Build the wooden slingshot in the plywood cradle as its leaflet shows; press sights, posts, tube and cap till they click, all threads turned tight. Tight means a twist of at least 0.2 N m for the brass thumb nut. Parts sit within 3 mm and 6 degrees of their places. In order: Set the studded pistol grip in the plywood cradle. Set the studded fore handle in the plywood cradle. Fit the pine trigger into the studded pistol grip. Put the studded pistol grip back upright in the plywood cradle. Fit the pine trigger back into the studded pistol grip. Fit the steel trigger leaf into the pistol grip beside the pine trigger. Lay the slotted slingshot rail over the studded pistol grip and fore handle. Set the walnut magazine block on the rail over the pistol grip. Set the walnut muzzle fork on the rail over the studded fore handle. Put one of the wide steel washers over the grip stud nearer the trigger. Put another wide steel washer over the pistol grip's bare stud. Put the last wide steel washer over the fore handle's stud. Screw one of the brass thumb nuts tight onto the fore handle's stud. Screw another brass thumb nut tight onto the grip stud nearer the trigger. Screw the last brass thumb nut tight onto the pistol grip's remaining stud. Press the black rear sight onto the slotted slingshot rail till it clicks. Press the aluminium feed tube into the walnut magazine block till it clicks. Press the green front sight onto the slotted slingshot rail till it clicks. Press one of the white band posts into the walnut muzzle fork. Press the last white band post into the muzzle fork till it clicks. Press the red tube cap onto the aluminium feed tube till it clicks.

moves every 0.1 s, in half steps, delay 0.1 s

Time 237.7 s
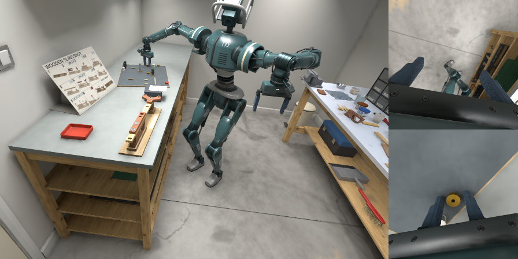C535 R413671721500600500413500550039e478582706 L592609448500600500400500505110e646563500

hold
hold
hold
hold
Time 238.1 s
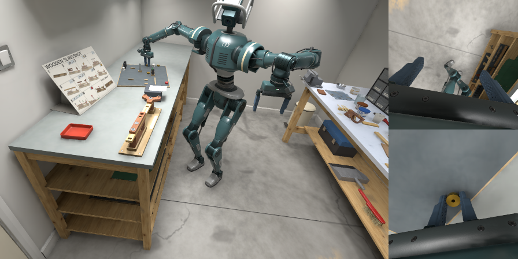C535 R412671721500600500413500550025e478582706 L592609448500600500400500505110e646563500

hold
R500482500
R501466495500498500500
R504458476500492500500
